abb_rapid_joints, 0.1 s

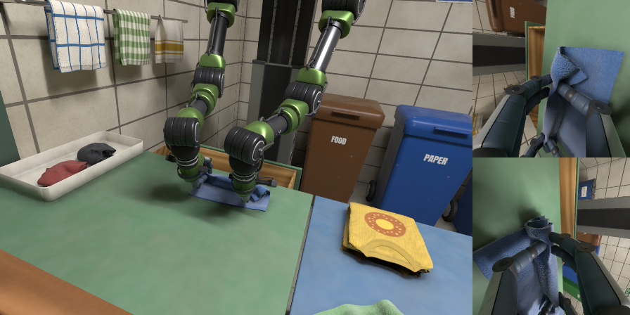R joints -15 33 53 4 -100 -165, 492 -71 853, -82 -2 -57, -57 -1 82, 4, tips 0 -17 145, 12 3 148, -12 5 147. L joints -13 31 56 4 -102 -163, 489 85 852, -82 -5 -57, 57 4 -82, 6, tips 0 17 144, 12 -6 148, -12 -6 148. Torso joints 656. Base. Camera 1179 264 1273, -86 -29 -43, -36 93 8
T_ROB_R: MoveAbsJ [-15.5,32.7,52.9,3.7,-100.3,-165.4], vmax, fine, tool0;
T_ROB_R: g_MoveTo 3.7;
T_ROB_R: Set_thumb [0.0,-16.6,144.7];
T_ROB_R: Set_index [11.5,3.4,147.8];
T_ROB_R: Set_middle [-11.5,5.0,146.7];
T_ROB_L: MoveAbsJ [-12.9,30.6,56.4,4.4,-101.5,-163.1], vmax, fine, tool0;
T_ROB_L: g_MoveTo 5.6;
T_ROB_L: Set_thumb [0.0,16.7,144.0];
T_ROB_L: Set_index [11.5,-5.6,148.0];
T_ROB_L: Set_middle [-11.5,-6.4,147.9];
Set_torso [656.3];
Set_base [0.0,0.0,0.0];

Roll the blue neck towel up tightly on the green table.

T_ROB_R: MoveAbsJ [-15.1,37.3,44.8,3.6,-96.9,-166.0], vmax, fine, tool0;
T_ROB_R: g_MoveTo 0.0;
T_ROB_R: Set_thumb [0.0,-6.7,141.4];
T_ROB_R: Set_index [11.5,-8.0,142.2];
T_ROB_R: Set_middle [-11.5,-4.1,142.5];
T_ROB_L: MoveAbsJ [-12.5,33.9,50.6,4.3,-99.1,-163.8], vmax, fine, tool0;
T_ROB_L: g_MoveTo 0.0;
T_ROB_L: Set_thumb [0.0,7.7,141.5];
T_ROB_L: Set_index [11.5,5.3,142.8];
T_ROB_L: Set_middle [-11.5,4.0,142.9];
